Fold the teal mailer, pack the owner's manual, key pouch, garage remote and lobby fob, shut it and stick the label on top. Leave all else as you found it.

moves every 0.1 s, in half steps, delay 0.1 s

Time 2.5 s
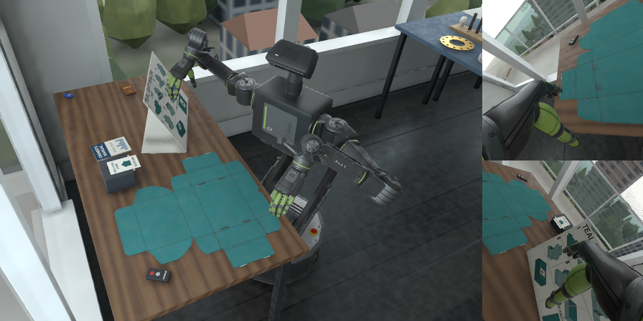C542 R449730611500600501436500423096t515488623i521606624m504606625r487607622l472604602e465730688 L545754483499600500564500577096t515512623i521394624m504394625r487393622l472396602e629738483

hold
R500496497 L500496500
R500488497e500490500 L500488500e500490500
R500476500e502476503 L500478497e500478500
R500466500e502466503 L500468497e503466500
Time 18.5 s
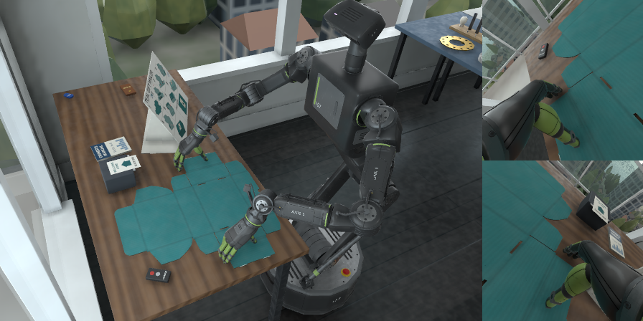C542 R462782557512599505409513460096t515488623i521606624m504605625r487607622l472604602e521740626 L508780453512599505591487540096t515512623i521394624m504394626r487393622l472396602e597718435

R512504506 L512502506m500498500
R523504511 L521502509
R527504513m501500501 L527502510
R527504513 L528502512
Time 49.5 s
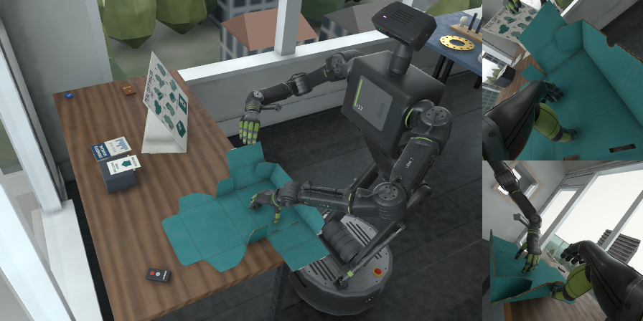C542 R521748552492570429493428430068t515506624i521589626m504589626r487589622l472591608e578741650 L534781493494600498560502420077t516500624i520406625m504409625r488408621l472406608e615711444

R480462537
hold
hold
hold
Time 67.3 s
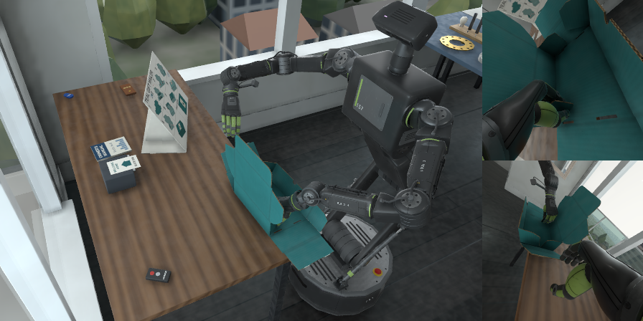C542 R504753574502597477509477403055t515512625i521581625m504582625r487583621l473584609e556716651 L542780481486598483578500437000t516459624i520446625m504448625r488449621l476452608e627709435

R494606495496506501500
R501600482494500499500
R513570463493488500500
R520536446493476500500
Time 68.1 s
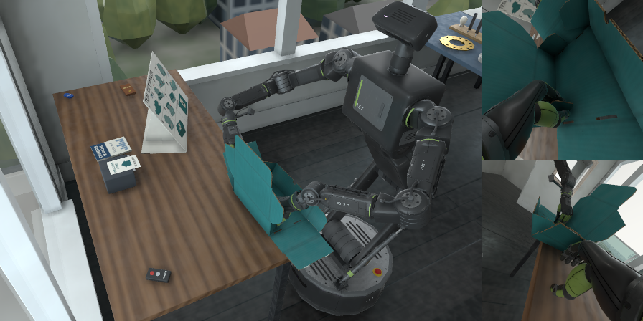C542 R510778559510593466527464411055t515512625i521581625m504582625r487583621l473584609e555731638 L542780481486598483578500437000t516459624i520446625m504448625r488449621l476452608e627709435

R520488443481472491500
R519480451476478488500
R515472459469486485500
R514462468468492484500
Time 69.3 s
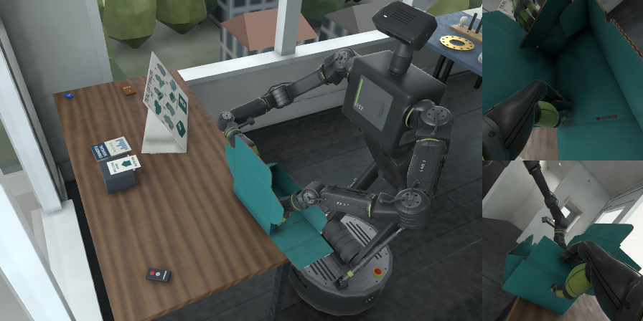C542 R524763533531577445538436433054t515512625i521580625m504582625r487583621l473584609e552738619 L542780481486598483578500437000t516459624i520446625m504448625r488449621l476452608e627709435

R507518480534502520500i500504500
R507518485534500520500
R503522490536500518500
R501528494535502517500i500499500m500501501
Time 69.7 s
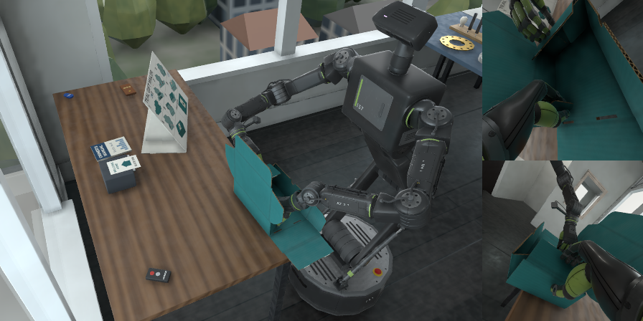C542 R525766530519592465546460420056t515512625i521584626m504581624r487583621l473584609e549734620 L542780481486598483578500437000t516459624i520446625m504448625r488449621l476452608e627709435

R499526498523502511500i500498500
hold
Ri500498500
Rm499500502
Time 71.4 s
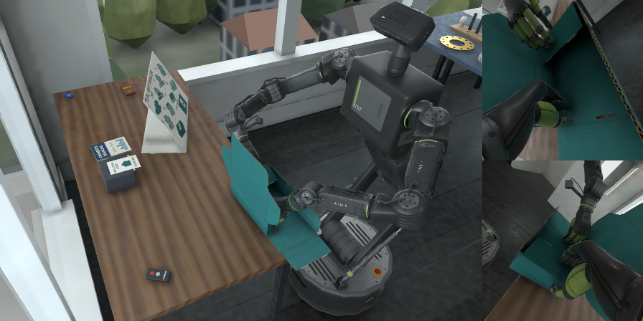C542 R521768528501599487553489416052t515512625i520577625m503579627r487583621l473584609e544728615 L540779481486597483578500437000t516458624i520445626m504447626r488449621l474451609e627708435

Rm500500499
R501500502i500501500
R501500502500500500500m501501499
R504494505491500491500m501502499 L506510501
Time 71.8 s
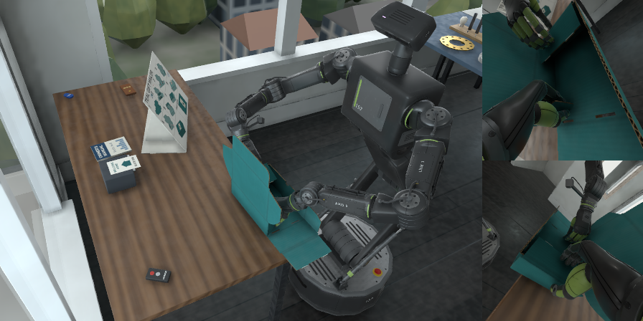C542 R521768528500599488552490415053t515512625i521581625m502579626r487583621l473584609e544728616 L541779480486597482577500437000t516458624i520445626m504447626r488449621l474451609e627708435

R503490508481502481500 L506516501t500481492i500512495m500507496l500501500
R503488510475502476500m501502500
R501488512473502477500m501502500
R500498507484502485500m501502501
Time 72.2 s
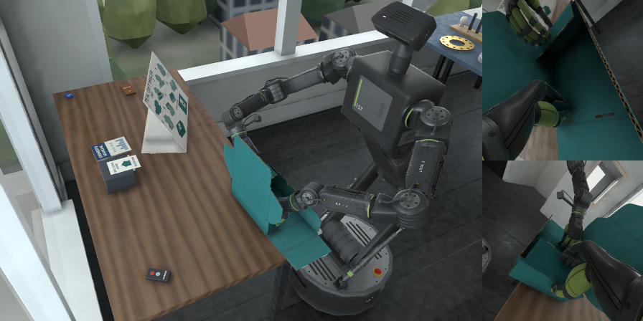C542 R522765529512596474549472417055t515512625i521582625m503581625r487583621l473584609e546730617 L541780481485597482577500437000t516459624i521445626m504447626r488449621l475451609e627709435

R501512502
R502520499508500504500
R502522499518500511500m500499500
R502514499517500510500
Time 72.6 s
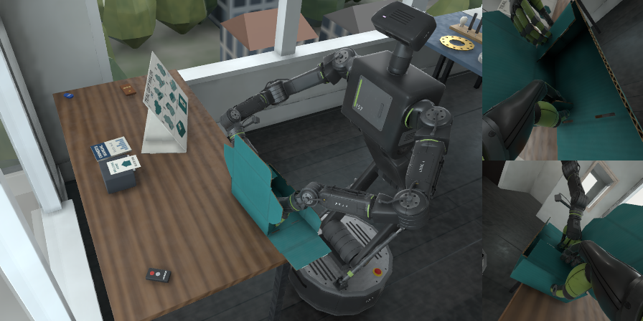C542 R522768530514595473547470417056t515512625i521582625m504584626r487583621l473584609e547732618 L541780481485597482578500437000t516459624i521445626m504448626r488449621l475451609e627709435

R500506500
Rm500498500 Ll498500500
Rm500497500
Rt500501500i500499500m500496500r500499500
R503500498t500504500i500498500m500499500
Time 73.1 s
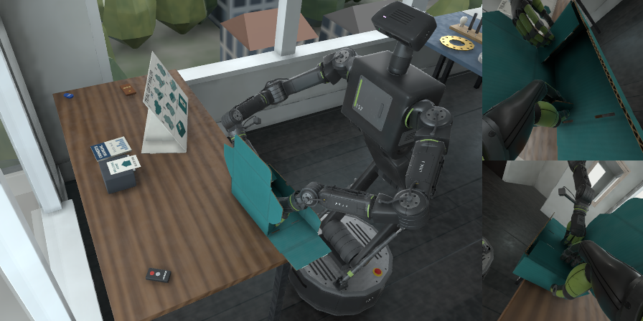C542 R522769530511597478548476416056t515512625i521582625m504584625r487583621l473584609e546731617 L541780481485597482577500437000t516459624i521445626m504448625r488449621l475451609e627709436

R508500497t500509499i500496500m500498499
R509500496t499500500i500499500m500498500
R511498495t500501500i500497500m500496500r500497500l500495500
R508502494505500504500t500499500m500495500r500495500
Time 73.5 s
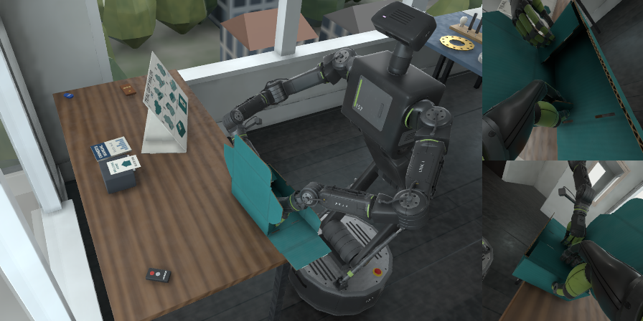C542 R523769529511597478548476416050t515516624i521580625m504582625r487582621l473584609e546731617 L541780481485597482577500437000t516459624i521445626m504448625r488449621l475451609e627709436

R503506498510500507500t500502500i500499500m500501500r500494500l500495500
R500510500511500509500t501510499i500496500m500499500 Ll497499500
R499510498510502510500t501517497i500493499m500497499
R499510498511502512500t501516497i500492499
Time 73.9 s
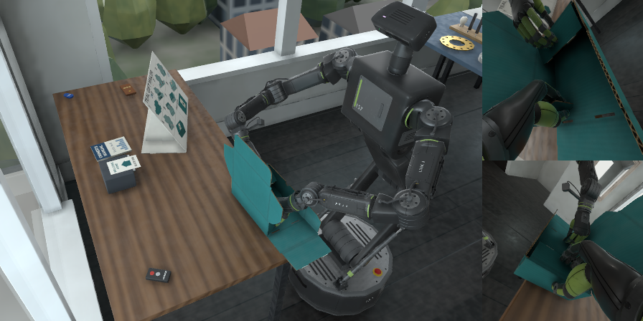C542 R523771529506599485549484414046t515518624i521578625m504580625r488576621l473578609e546731617 L541780481485597482577500437000t516459624i521446626m504448625r488449621l475451609e627709436

R498510497513500511500t501510499i500493499m500496500r500498500l500497500
R498512497510500510500t500507499
R496512495508500511500
R493510498508500511500t500509499i499493500m500497500r500497500l500497500e493490498
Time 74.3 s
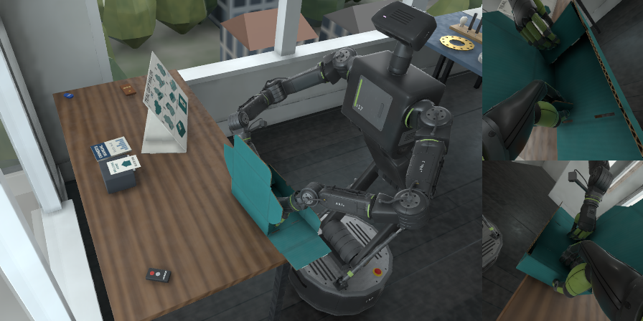C542 R523773529498600493550494413038t516522623i521575625m504577625r488574621l473576609e545729616 L541780481485597482577500437000t515459624i521446626m504447625r488449621l475451609e627709436

R492508499508500511500
R493510500508502514500t500510499m500497500r500497500
R494510499508502514500t500511498i500492498m500497499r500497500l500497500
R494508499506500508500t500511498m500496500r500497500
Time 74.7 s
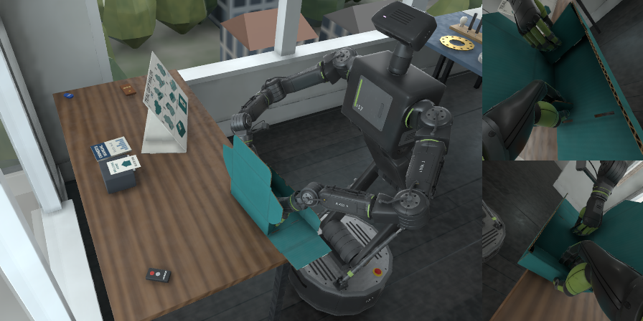C542 R521774530490599499549504413031t516526623i521571625m504573625r488571621l473573609e544728615 L541780481485597482578500437000t516459624i521445626m504447625r488449621l475451609e627709436

R496504498502500503500t499507499i500495499r500497500l500497500
Rt499503499i500498500m500499500
Rt499500500i500499500m500501500
Rt499498500i500501500m500502500
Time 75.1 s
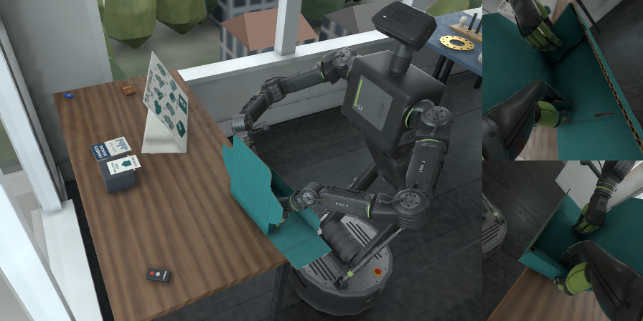C542 R520775530487599501549507413027t515528623i521569625m504571624r488568621l472570609e543727615 L541780481485597482578500437000t516459624i521445626m504447625r488449621l475451609e627709436

R494504499t499498501
R484512502498498497500t499498501i500501501 Lt500481492l496500501
R477518502498498494500t500499501m500501501
R474520504498498494500t500496501i500502501m500500501r500505500l500505500
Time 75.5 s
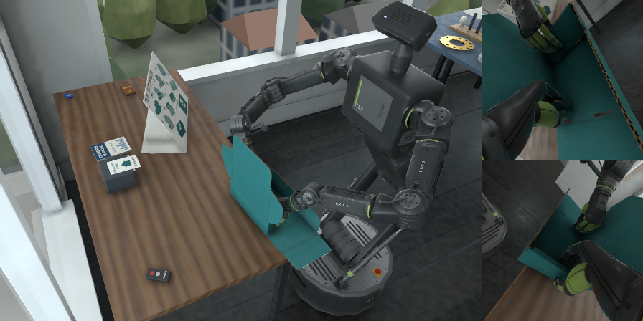C542 R519777529489599500550506414031t514525624i521571625m504572625r488568621l472570609e543728614 L541780481485597482577500437000t516459624i521445626m504447625r488449621l474450609e627709436

R474520504499498496500t501496500i499502500r500506500
R481516504499500496500r500505500
Ll500500499
Ri500498500
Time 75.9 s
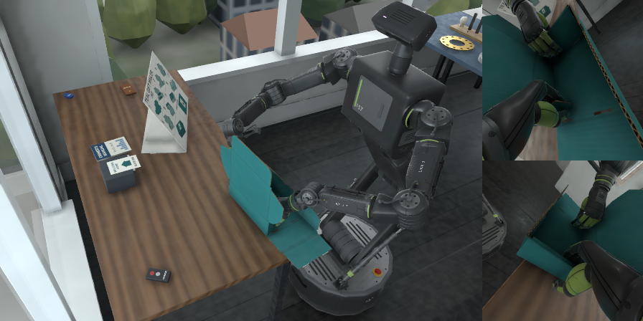C542 R515780529493600498551502414038t515521624i521575626m504575626r488575621l472574609e543728610 L541780481486597482577500437000t516458624i521445626m504447625r488449621l472451610e627709436

R501498502500500500500i500497500m500496499r500499500 L501498502500500500500
hold
R500500503m500496499r500498500 L498500501
Ri500498500
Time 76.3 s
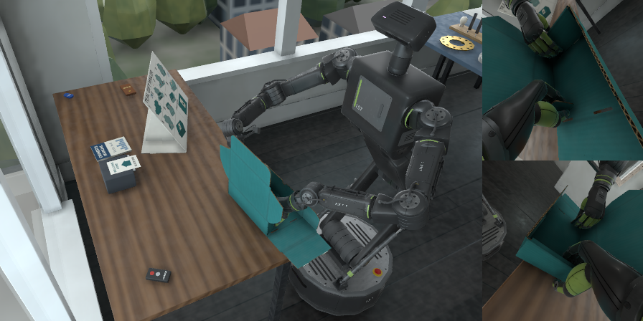C542 R515780529493600498552502414037t515521624i521573626m504573625r488574621l472575609e543728610 L541780481485597483577500437000t516458624i521445626m504447626r488448621l473450609e627709435

Lt499481492i499513495l501501500
hold
R494506502499500498500i500498499m500497500 L502504499
R487512502499500496500 L502506499
R485512503 L503508498500498497500
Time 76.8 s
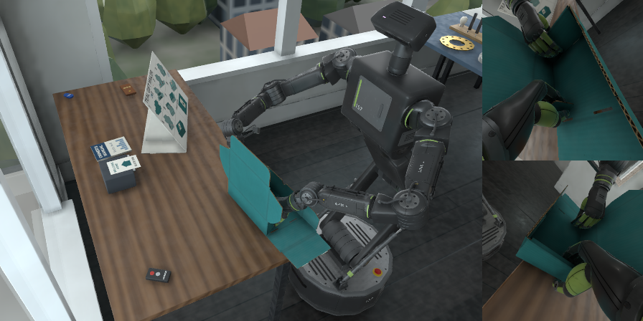C542 R514780529494600498552501414036t515521624i521572626m504573625r488573621l472575609e543728610 L540780481485597483577500437000t516458624i521445626m504447626r488448621l474450609e627709436

R491510504502500499500
hold
Rr500499500
Rt500503500i500501500m500498500r500500501l500496500
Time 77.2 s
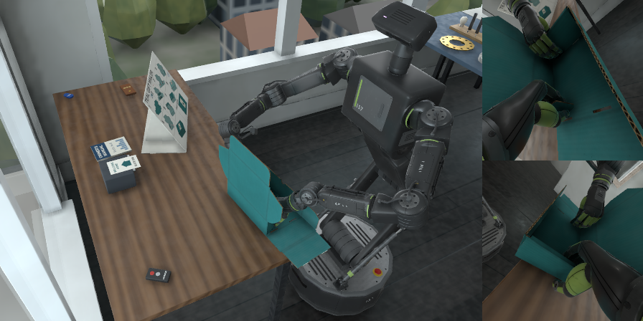C542 R513781529496600497552500415036t515521624i521572625m504573625r488573621l472575609e543728608 L541780481486598483577500437000t516459624i521446626m503447626r488448621l474450609e626709436

Rt500505500m500499500r500501500l500494500
Rm500499500 Lt498481492l502501499
Rt500504500i500501500m500499500l500495500
Rt500504500m500499500l501500500
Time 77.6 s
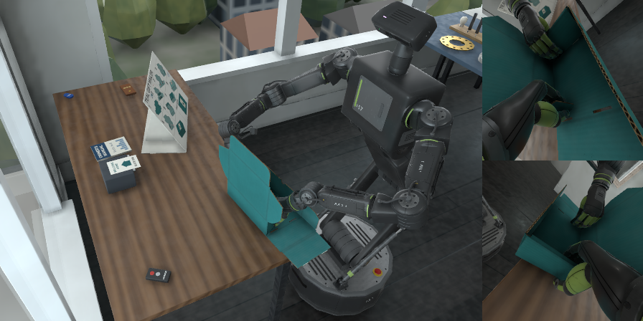C542 R513781529496600497552500415034t515526624i521574625m504574625r488575621l472570609e543728608 L540780481486598483577500437000t516459624i521446626m503447626r488448621l474450609e626709436

Rm500499500l500501500
Rt499504500i500501500m500499500 Ll500499500
Rt499503500m500499500
Rt500503500m500499500
Rt500503500m500499500r500500501 Li499513494l498499500
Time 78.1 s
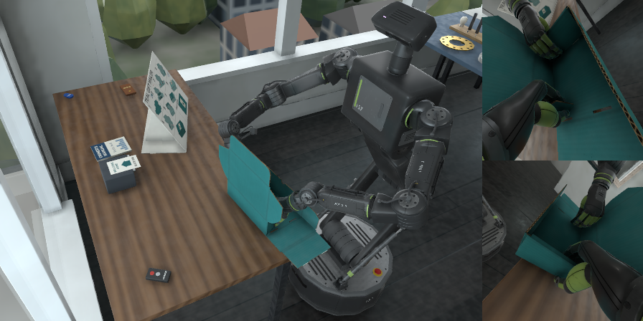C542 R513781529495600497552500415030t515530624i521576625m504575625r488575621l473571609e543728608 L540780481486598483578500437000t515459624i521446626m503447626r488448621l474449609e626709436

Rt500503500m500499500r500500501
Rt500503500m500499500r500499500
Rt500503500r500499499
Rt500502499i500498500r500498499l500501500
Rt501513495i500492499m500495499
Rt503524490i499486498m500492498r500497500
